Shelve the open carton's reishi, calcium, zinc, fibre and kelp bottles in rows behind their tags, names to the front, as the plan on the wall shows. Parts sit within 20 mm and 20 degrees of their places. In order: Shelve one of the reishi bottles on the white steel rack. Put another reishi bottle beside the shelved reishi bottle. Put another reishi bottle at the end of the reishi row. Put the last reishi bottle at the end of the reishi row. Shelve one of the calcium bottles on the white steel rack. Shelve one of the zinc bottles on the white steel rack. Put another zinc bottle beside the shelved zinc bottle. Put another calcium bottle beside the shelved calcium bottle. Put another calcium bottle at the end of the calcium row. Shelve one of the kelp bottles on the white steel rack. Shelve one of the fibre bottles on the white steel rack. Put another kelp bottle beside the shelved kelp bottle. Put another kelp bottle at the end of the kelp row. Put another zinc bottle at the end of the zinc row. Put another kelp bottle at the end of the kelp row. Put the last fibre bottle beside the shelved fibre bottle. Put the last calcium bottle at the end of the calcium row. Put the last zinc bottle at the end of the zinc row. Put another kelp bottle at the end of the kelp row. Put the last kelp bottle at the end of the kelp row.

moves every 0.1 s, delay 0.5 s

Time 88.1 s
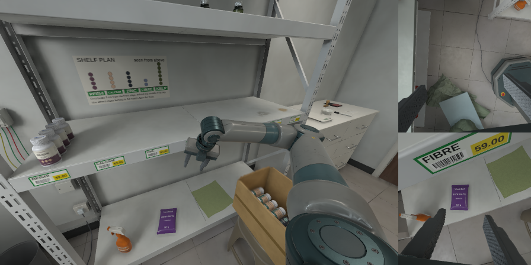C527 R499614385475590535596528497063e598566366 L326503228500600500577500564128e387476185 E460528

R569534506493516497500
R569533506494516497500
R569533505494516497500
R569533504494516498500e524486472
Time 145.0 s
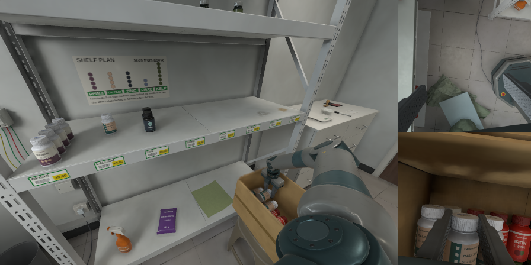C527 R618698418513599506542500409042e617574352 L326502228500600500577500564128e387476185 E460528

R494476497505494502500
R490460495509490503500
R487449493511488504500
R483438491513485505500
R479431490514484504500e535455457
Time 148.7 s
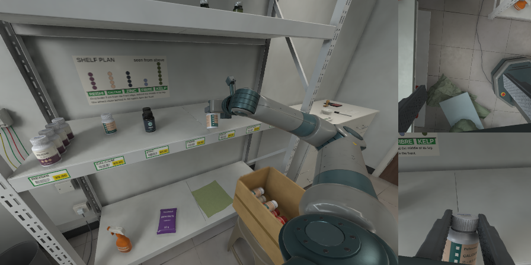C527 R514556421469537587595512529042e614563356 L326502228500600500577500564128e387476186 E460528

R427498472517499504500
R429498469516500504500
R430497468514502504500
R430496469512504503500
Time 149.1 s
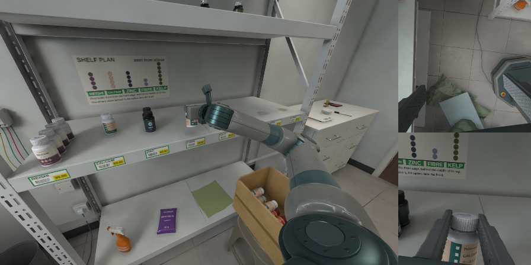C527 R490553420460517590592507539042e594576367 L326502228500600500577500564128e387476185 E460528

R430495473510506503500
R429495479508508503500
R428494485506509502500
R427495490505510502500
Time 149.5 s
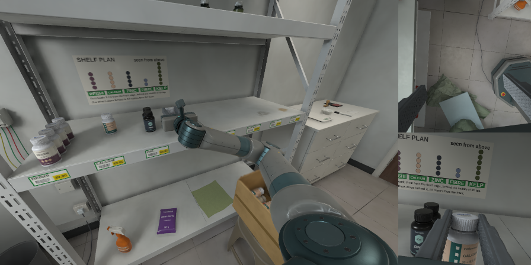C527 R466553413458498591591503542042e569589373 L326502228500600500577500564128e388476185 E460528

R428495494504512501500
R429497497502513500500
R433501498500514500500
R440505498498515499500
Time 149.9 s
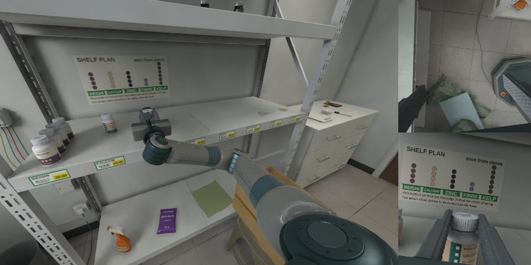C527 R444552405463486592593501537042e540597372 L326503228500600500577500564128e388476185 E460528

R453514499496513499500
R468519500496511499500
R482522504
R492520506
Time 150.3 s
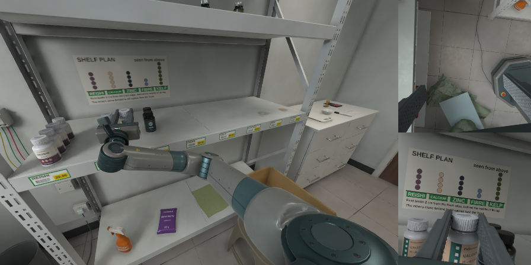C527 R421551403476481595597501525042e511596366 L326503228500600500577500564128e388476185 E460528

R497514506499501500500
hold
hold
hold
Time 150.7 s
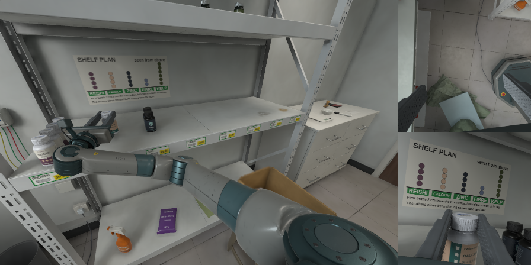C527 R404555402491484598600500509042e489593356 L326503228500600500577500564128e389476185 E460528

hold
hold
hold
hold
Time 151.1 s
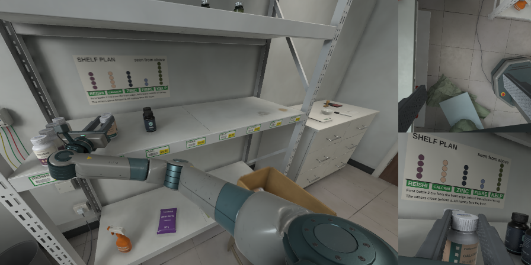C527 R401560404494485599600500507042e486594353 L326502228500600500577500564128e388476185 E460528

R503499500
R504499500
hold
hold
R502499500
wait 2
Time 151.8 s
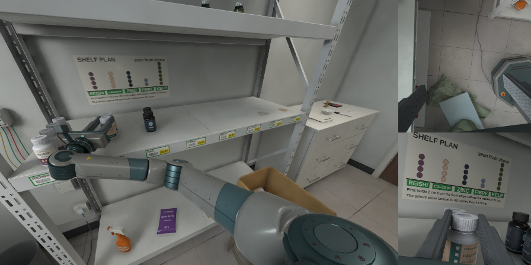C527 R401560404493485599600500507042e486594353 L326503228500600500577500564128e388476185 E460528

R502499500500500500513
hold
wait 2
R502497496
R502493487
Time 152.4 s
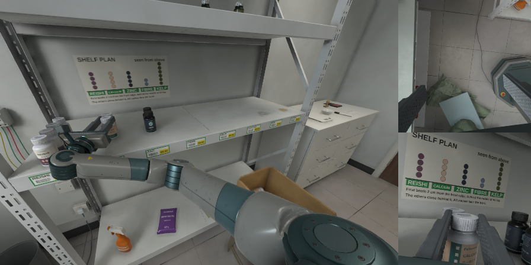C527 R402560404494485599600500507042e486594353 L326503228500600500577500564128e388476185 E460528

R503489478
R504487473501498501500
R506487475503495501500e506501504
R509490480506491502500e519505512
R516494484508487503500
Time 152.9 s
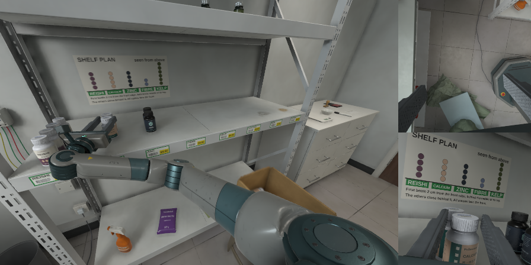C527 R402560404494486599600500507055e486594353 L326503228500600500577500564128e388476185 E460528

R527500483510484505500
R539505480510484506500
R551511475510485506500
R559517472509487506500
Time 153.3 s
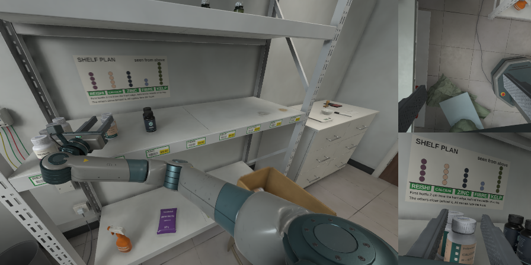C527 R402557397491485598600500509055e486594353 L326503228500600500577500564128e388476185 E460528

R564522471508489506500
R565525472507491506508e570526508
R566528474506493506500e569524504
R566531477504494506500e568522500
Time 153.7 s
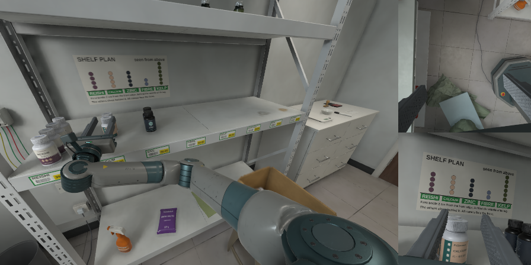C527 R409556391477475594597503524055e499599359 L326502228500600500577500564128e388476185 E460528

R565536480502495506500e568522496
R563540486500496505500e568520493
R561545493498498505500e567518490
R559549502497499504500e567514488
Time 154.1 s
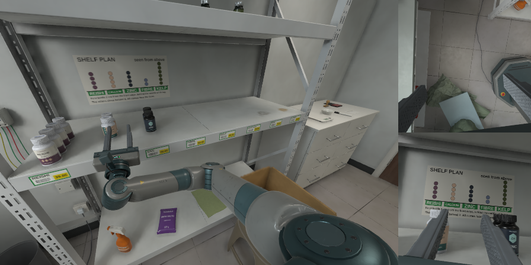C527 R427563383467465588592506538056e521608364 L326502228500600500577500564128e388476185 E460528

R556552510494500504500e565508488
R554554518492501503500e563502489
R553553524490502502500e560496490
R553552530488503501500e558490491
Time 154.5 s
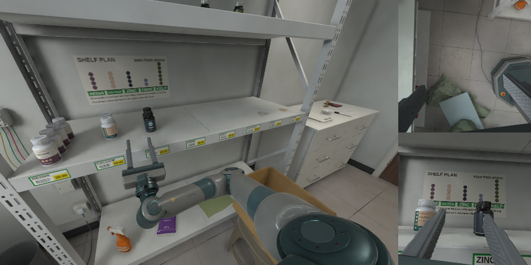C527 R447574376463461584589510544063e542615364 L326503228500600500577500564128e388476185 E460528

R554549534486504501500e555484493
R554547537483504501500
R555545539481505500500
R556543539480506500500
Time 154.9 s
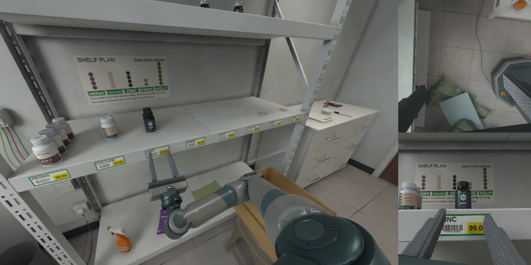C527 R464590378463464586588516544063e563618360 L326503228500600500577500564128e388476185 E460528

R558542538479507500500
R560540537477508500500
R561538534476509500500e541457496
R562536530475510500500
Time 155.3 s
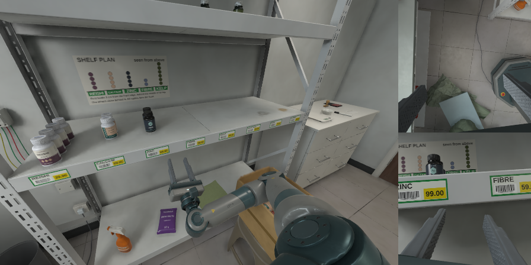C527 R480606388466476591589523539063e582613358 L326502228500600500577500564128e387476186 E460528

R562533526476511500500
R561531521476511500500
R560528517476512500500
R559526513476512500500
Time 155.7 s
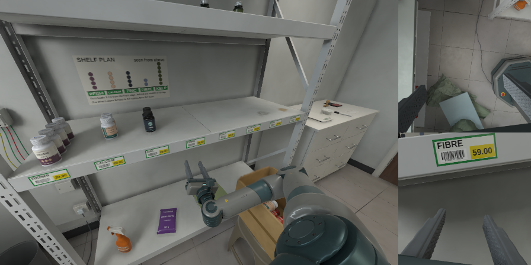C527 R498619401472497596591530528063e597604356 L326502228500600500577500564128e387476186 E460528

R558525510476513501500
R558524507476514501500
R558524505477514501500
R557523503477514502500
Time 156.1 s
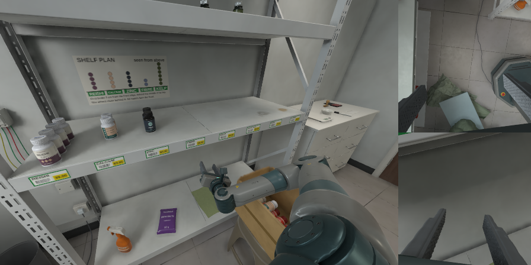C527 R517631410482522596593535509063e609590354 L326503228500600500577500564128e387476186 E460528

R558523501478515502500
R558522499478515503500
R559523498478516503500
R559523496478516503500
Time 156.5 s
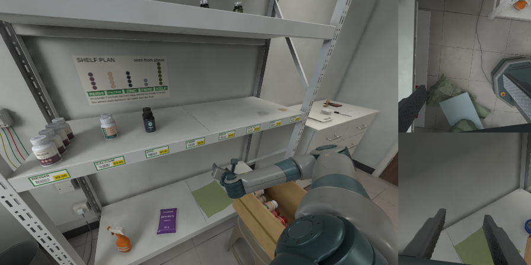C527 R535640414495546589593535487063e617576351 L326503228500600500577500564128e387476186 E460528

R560524494479516504500
R561524493479516504500
R563525491480516505500
R563526490480517506500
